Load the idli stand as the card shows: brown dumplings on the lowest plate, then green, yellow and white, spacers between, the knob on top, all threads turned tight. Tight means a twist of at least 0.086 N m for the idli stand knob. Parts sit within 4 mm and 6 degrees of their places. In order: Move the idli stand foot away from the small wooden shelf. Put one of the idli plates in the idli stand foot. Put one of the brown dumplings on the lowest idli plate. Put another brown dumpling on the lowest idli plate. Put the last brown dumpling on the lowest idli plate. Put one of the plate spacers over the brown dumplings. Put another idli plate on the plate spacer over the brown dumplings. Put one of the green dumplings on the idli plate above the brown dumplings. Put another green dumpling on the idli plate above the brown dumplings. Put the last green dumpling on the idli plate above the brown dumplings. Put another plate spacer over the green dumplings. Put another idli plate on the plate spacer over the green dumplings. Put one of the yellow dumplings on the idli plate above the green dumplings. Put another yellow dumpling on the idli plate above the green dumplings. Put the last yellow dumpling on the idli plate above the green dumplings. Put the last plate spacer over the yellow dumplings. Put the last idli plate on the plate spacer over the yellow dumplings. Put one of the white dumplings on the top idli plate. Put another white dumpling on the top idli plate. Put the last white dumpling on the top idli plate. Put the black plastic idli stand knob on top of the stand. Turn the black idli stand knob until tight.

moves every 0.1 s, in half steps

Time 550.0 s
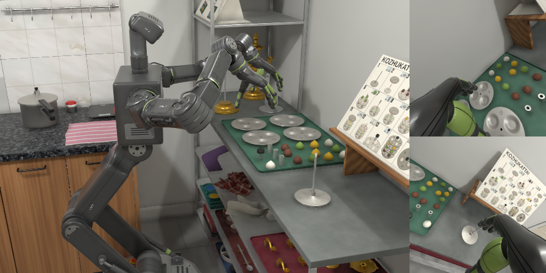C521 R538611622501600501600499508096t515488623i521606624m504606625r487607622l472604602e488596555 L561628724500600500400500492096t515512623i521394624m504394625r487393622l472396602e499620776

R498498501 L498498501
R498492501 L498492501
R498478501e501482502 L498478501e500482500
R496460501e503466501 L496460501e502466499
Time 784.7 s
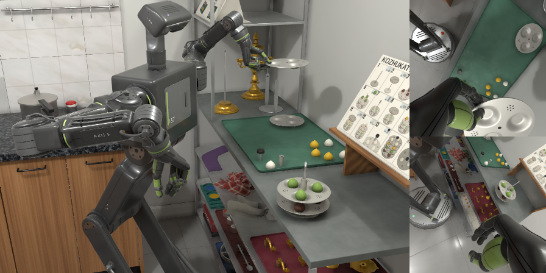C521 R469636517485598483567522571018t515531624i523563626m506563625r490540566l479539560e392597514 L560597708593535487535406495000t517457622i524446624m507445624r490457556l478458551e486596757

B495504488
B490509477
B484514463
B479518451
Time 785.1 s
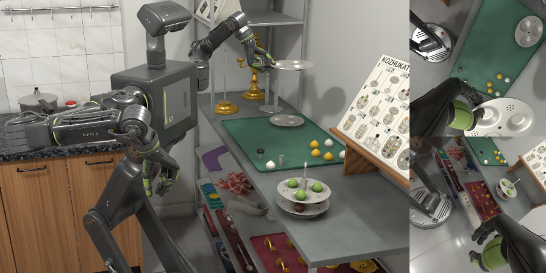C521 R462637520483597485571522567018t515531624i523563626m506563625r490540566l479539560e382597523 L565597705591536481535407492000t517457622i524446624m507445624r490457556l478458551e492596759

B474522441
B471525434
B469527428
B469528424
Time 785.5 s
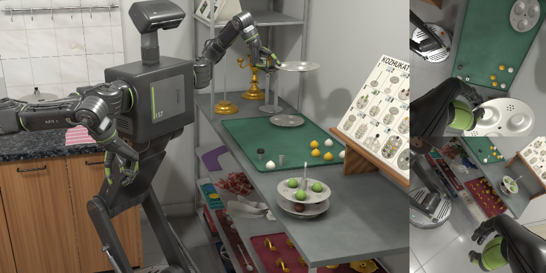C521 R437636534482598487581522554018t515531624i523563626m506563625r490540566l479539560e357597553 L569597699587535467533407487000t517457622i524446624m507445624r490457556l478458551e509596764

B468529422
B469529424
B470527428
B472525434
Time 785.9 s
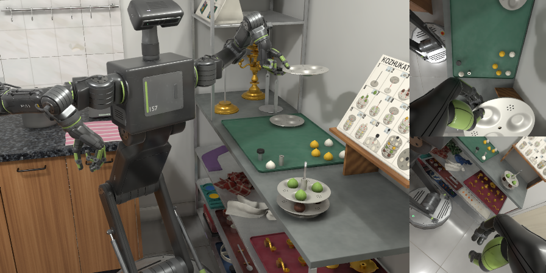C521 R407636561479598492592522532018t515531624i523563626m506563625r490540566l479539560e336597594 L576597688576536446529407479000t517457622i524446624m507445624r490457556l478458551e532596765

Li497511496m498513493 B475522441
B480518452
B484513463
B489508476
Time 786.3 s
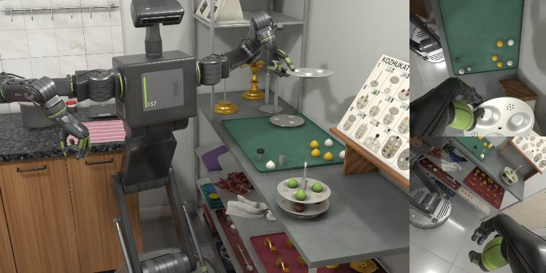C521 R393636580478597495596522518018t515531624i523563626m506563625r490540566l479539560e328597623 L579597680567536435526407475000t517457622i523446625m508445624r490457556l478458551e547596763

B495504489
hold
hold
hold
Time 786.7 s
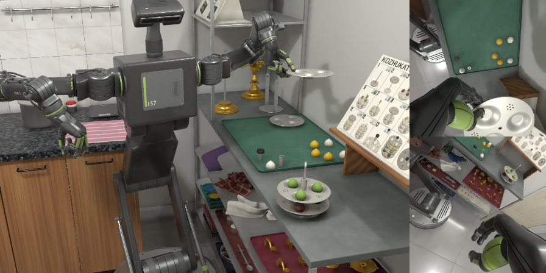C521 R391636582478597496596522516018t515531624i523563626m506563625r490540566l479539560e327597627 L579597678566536434525407474000t517457622i523446625m508445624r490457556l478458551e549596762

hold
hold
hold
hold
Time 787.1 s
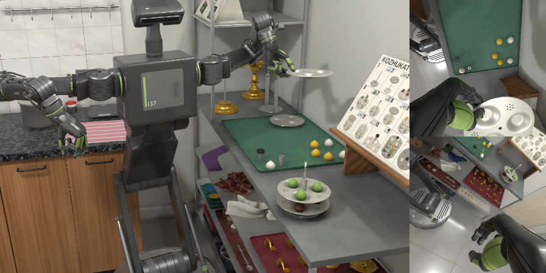C521 R391636582478597496596522516018t515531624i523563626m506563625r490540566l479539560e327597627 L579597679566536434525407475000t517457622i523446625m508445624r490457556l478458551e548596763

hold
L499506481500508500500
L500516461500516500500
L500528438500526500500
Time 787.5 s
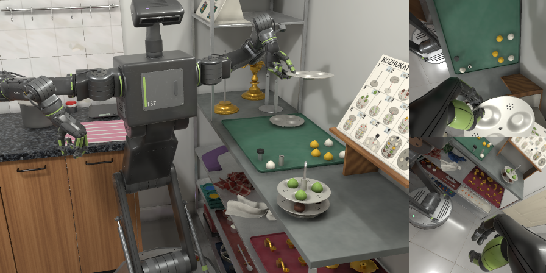C521 R391636582478597496596522516018t515531624i523563626m506563625r490540566l479539560e327597627 L579599675562536430524407473000t517457622i523445625m508445624r490457556l478458551e550596761

L498538422498532501500
L495544410498534501500
L492548407500534500500
L489550406500530500500
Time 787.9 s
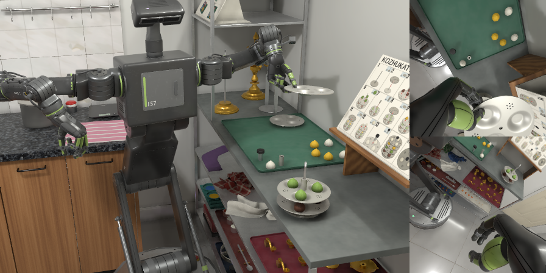C521 R391636582478597496596522516018t515531624i523563626m506563625r490540566l479539560e327597627 L577608656543536417517407468000t517457622i523445625m508445624r490457556l478458551e559596753

L490550407497522499500
L485550407497508499500
L483552406500492500500
L480554405500486500500
